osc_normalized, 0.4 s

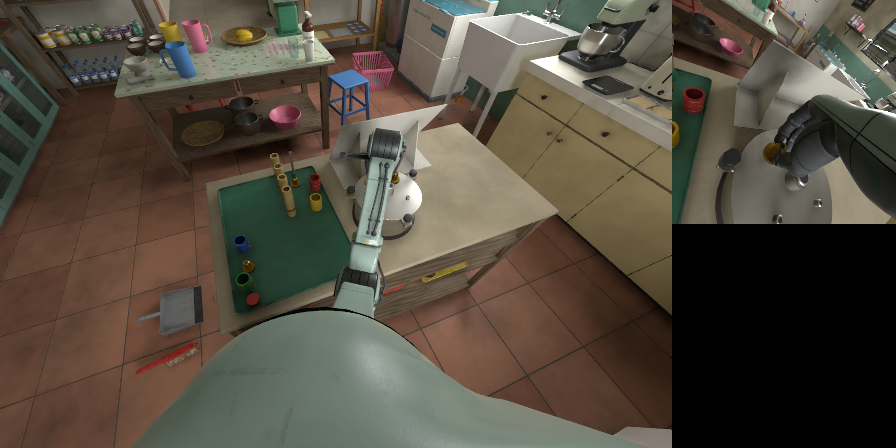R 699 -232 954, 5 -1 -100, 93 -35 5, 9, tips 20 42 148, 31 73 150, 8 67 150, -13 52 67. Base. Head -9 54. Camera 102 -12 1544, 58 -10 -81, -16 -99 0

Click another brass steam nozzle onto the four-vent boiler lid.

[-0.004, 0.002, -0.083, 0.000, 0.000, 0.000, 1.00, 0.000, 0.000, 0.000, -0.003, -0.012, -0.004, 0.000, 0.000, 0.000, 0.000, 0.000, 0.000, 0.000, 0.000, 0.000, 0.000, 0.000]
